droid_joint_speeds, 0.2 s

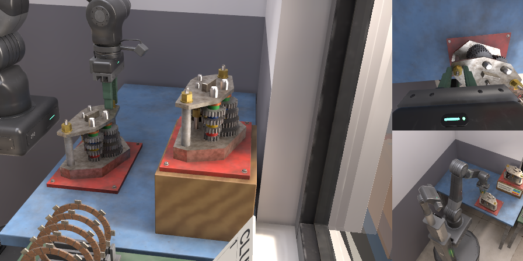R joints 6 24 108 0 48 -5, 417 -103 142, 0 0 -100, -1 -100 0, 28. Torso joints 472. Base. Camera 748 -1104 566, -10 90 -44, 99 12 3

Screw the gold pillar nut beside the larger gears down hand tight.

[0.00, 0.00, 0.00, 0.01, 0.00, -2.20, 0.74, 0.000, 0.000, 0.000, 0.00]
